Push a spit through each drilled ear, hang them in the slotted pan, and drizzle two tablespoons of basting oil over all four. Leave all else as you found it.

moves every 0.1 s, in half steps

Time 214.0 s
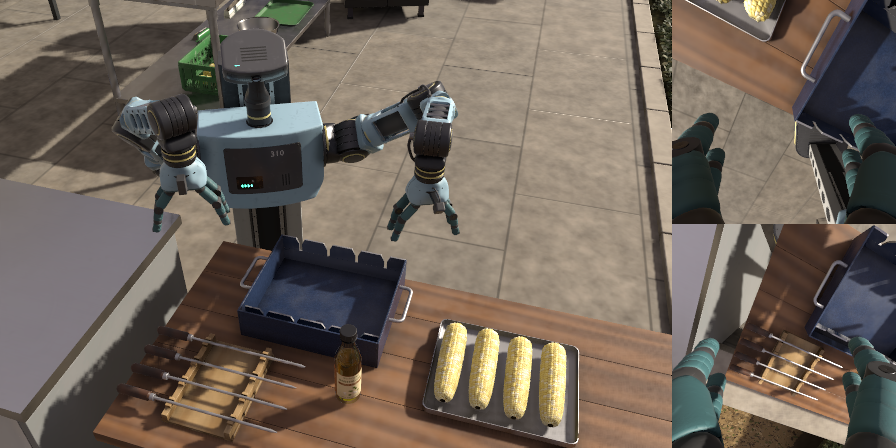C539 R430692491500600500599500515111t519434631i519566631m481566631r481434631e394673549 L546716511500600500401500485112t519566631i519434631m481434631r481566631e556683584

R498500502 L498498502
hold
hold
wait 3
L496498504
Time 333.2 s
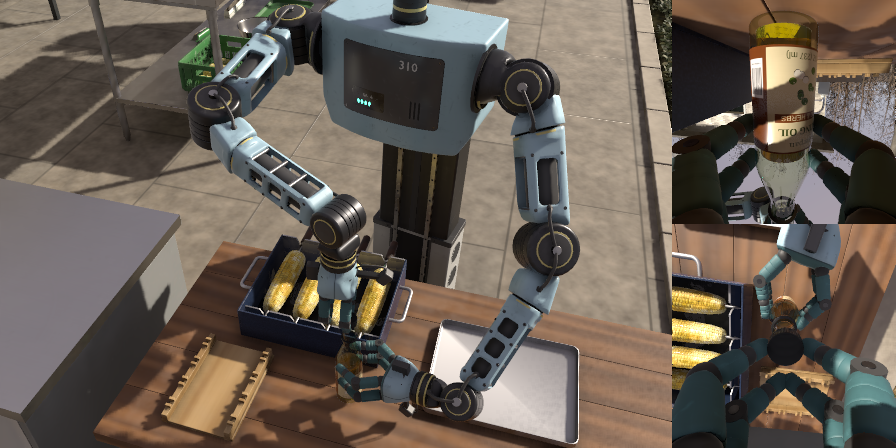C539 R500710442499600501484500401023t519482630i519521630m481506630r481497630e448638495 L506742441412512547453500412042t519528630i519470631m481470631r481528630e591682457

Ri502460474
Ri502460474
Ri502460474
Ri502460474
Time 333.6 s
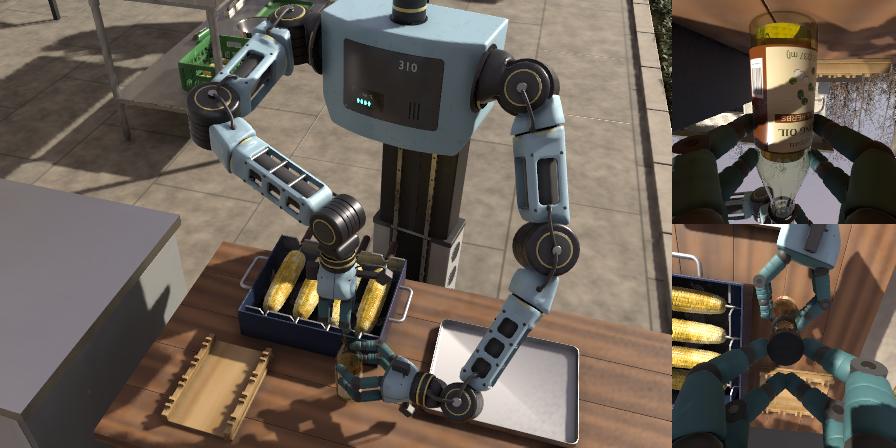C539 R500710442500600501484500401023t519482630i519521630m481506630r481497630e448638495 L506742441412512547453500412042t519528630i519470631m481470631r481528630e591682457

Ri502460474
Ri502460474
Ri502460474
Ri502460474
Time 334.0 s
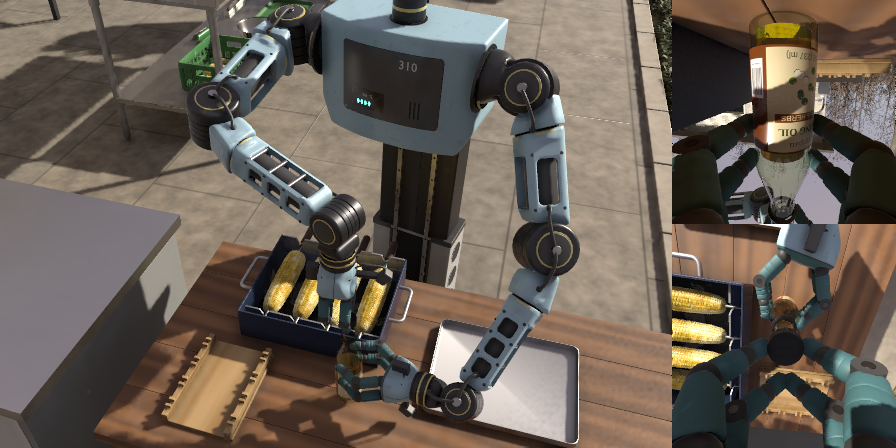C539 R500710442500600501484500401023t519482630i519521630m481506630r481497630e448638495 L506742441412512547453500412042t519528630i519470631m481470631r481528630e591682457

Ri502460474
Ri502460474
Ri502460474
Ri502460474
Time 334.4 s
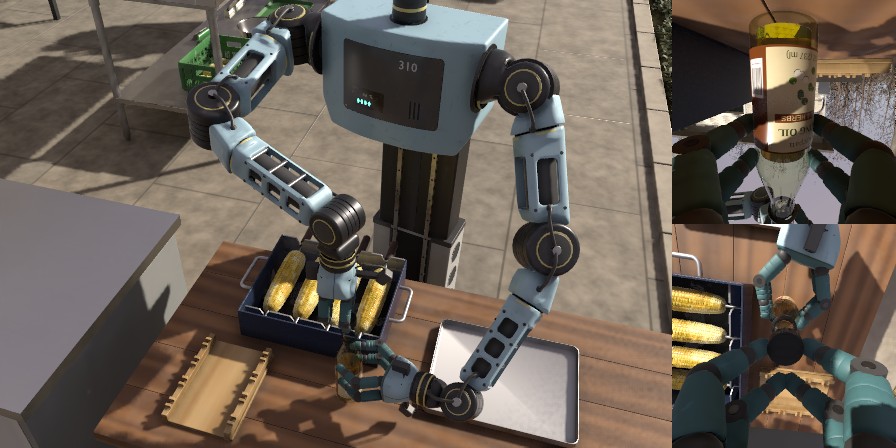C539 R500710442500600501484500401023t519482630i519521630m481506630r481497630e448638495 L506742441412512547453500412042t519528630i519470631m481470631r481528630e591682457

Ri502460474
Ri502460474
Ri502460474
Ri502460474
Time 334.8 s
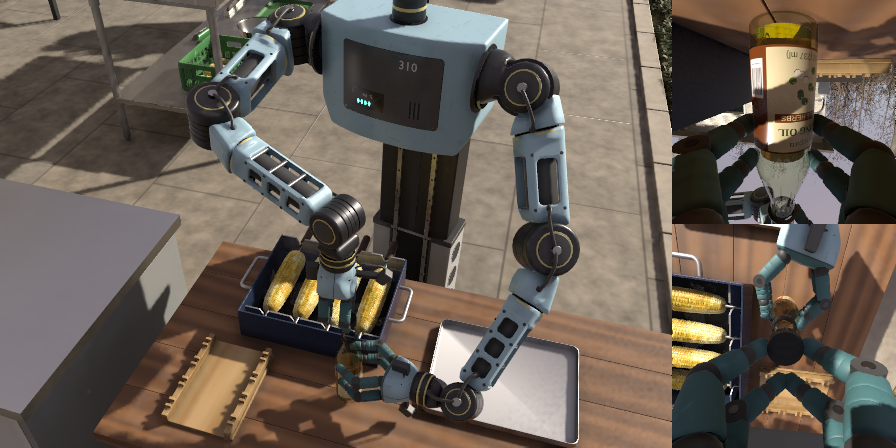C539 R500710442500600501484500401023t519482630i519521630m481506630r481497630e448638495 L506742441412512547453500412042t519528630i519470631m481470631r481528630e591682457

Ri502460474
Ri502460474
Ri502460474
Ri502460474
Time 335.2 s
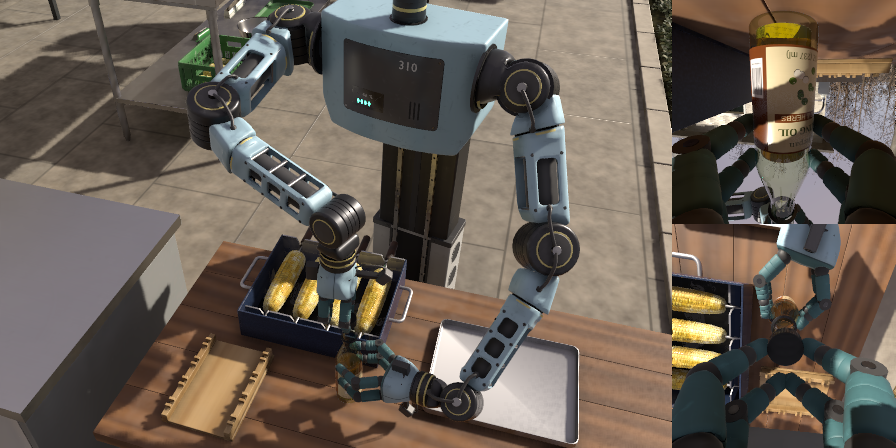C539 R500710442500600501484500401023t519482630i519521630m481506630r481497630e448638495 L506742441412512547453500412042t519528630i519470631m481470631r481528630e591682457

Ri502460474
Ri502460475
Ri502460475
Ri502460474
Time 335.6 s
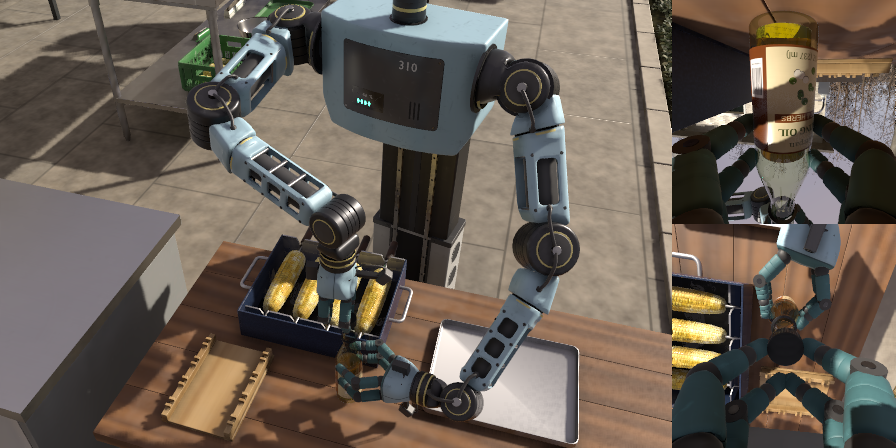C539 R500710442500600501484500401023t519482630i519521630m481506630r481497630e448638495 L506742441412512547453500412042t519528630i519470631m481470631r481528630e591682457

Ri502460474
Ri502460474
Ri502460475
Ri502460475
